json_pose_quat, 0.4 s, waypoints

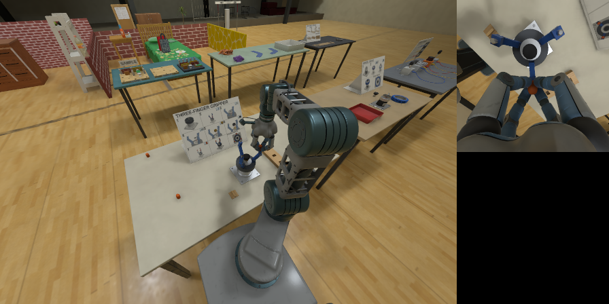R 432 -221 208, 0 0 -100, 26 -96 0, 14, tips 0 -16 157, 16 0 157, 0 16 157, -17 0 157. Base. Head -24 47. Camera 13 131 722, 63 -28 -73, -40 -92 0
{"arm": {"position": [0.432, -0.221, 0.208], "rotation": [0.001, 0.991, 0.132, 0.000], "gripper": 0.014, "thumb": [0.000, -0.016, 0.157], "index": [0.016, 0.000, 0.157], "middle": [0.000, 0.016, 0.157], "ring": [-0.017, 0.000, 0.157]}, "base": [0.000, 0.000, 0.000], "head": [-0.412, 0.812]}

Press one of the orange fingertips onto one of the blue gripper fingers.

{"arm": {"position": [0.432, -0.221, 0.211], "rotation": [-0.001, 0.991, 0.133, -0.001], "gripper": 0.000, "thumb": [0.000, -0.014, 0.156], "index": [0.013, 0.000, 0.155], "middle": [0.000, 0.013, 0.155], "ring": [-0.014, 0.000, 0.156]}}
